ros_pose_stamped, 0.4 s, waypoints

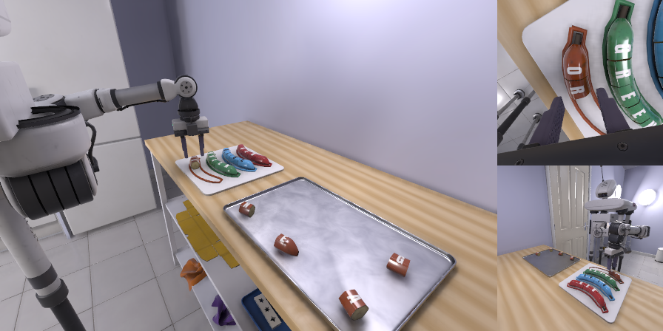R 576 284 67, 0 0 -100, 97 -23 0, 44. Base. Camera 326 -458 379, 49 76 -43, 84 -55 -2
pose: {position: {x: 0.5758, y: 0.2837, z: 0.0671}, orientation: {x: -0.785, y: -0.620, z: 0.001, w: 0.002}}
gripper: {position: 0.0436}
base: {forward: 0.0000, left: 0.0000, turn_left: 0.000}

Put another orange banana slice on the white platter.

pose: {position: {x: 0.5788, y: 0.1322, z: 0.0837}, orientation: {x: -0.791, y: -0.612, z: -0.003, w: 0.002}}
base: {forward: -0.0002, left: -0.0002, turn_left: 0.000}
